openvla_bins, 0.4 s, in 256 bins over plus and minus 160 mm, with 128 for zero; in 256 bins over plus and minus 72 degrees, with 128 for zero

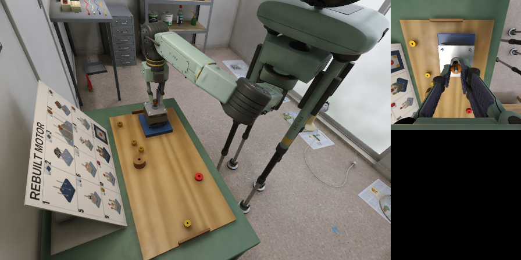R -159 -125 800, -14 71 69, 90 -20 39, 19. Base. Camera 646, 14 -71 -69

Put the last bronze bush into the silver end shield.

127 134 134 128 128 128 25 128 128 128
